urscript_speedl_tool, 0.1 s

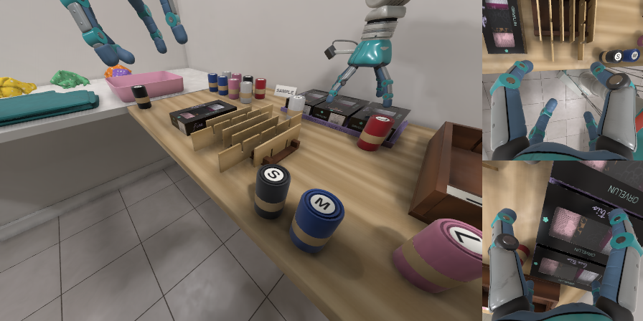R 309 137 446, 3 100 -9, 96 0 28, 126, tips 0 -84 117, 83 0 117, 0 83 117, -83 0 117. L -137 16 265, 26 96 -1, 96 -26 -5, 68, tips 0 60 123, 63 0 123, 0 -22 123, -62 0 123. Base. Camera 213, 0 62 78, 100 0 0

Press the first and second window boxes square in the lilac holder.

speedl(in_tool([-0.004, 0.004, 0.013, 0.00, 0.00, 0.00]), a=5) # right
rq_move(0) # right
set_thumb([0.000, 0.000, 0.000]) # right
set_index([0.000, 0.000, 0.000]) # right
set_middle([0.000, 0.000, 0.000]) # right
set_ring([0.000, 0.000, 0.000]) # right
speedl(in_tool([0.000, 0.000, 0.000, 0.00, 0.00, 0.00]), a=5) # left
rq_move(117) # left
set_thumb([0.000, 0.000, 0.000]) # left
set_index([0.000, 0.000, 0.000]) # left
set_middle([0.000, 0.000, 0.000]) # left
set_ring([0.000, 0.000, 0.000]) # left
set_base([0.000, 0.000, 0.00])
